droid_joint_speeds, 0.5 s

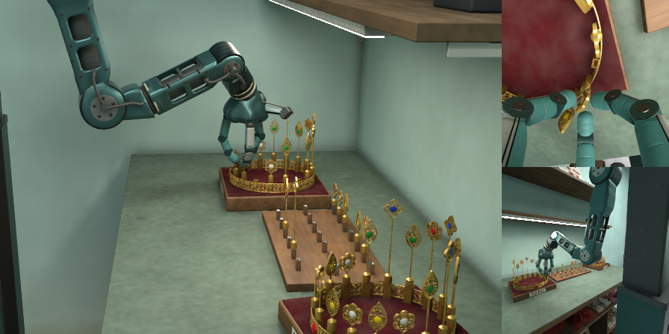R joints -10 5 110 25 -80 155, 437 127 108, -4 10 -99, -75 -66 -3, 17, tips 0 -20 152, 13 8 152, -13 8 152. Torso joints 799. Base. Camera 305 -1393 534, 10 95 -28, 100 -10 1

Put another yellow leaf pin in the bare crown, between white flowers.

[0.00, 0.05, 0.14, -0.04, -0.17, 0.11, 0.86, 0.000, 0.000, 0.000, 0.000, 0.000, 0.000, -0.003, 0.001, 0.001, 0.000, 0.000, 0.000, 0.000]
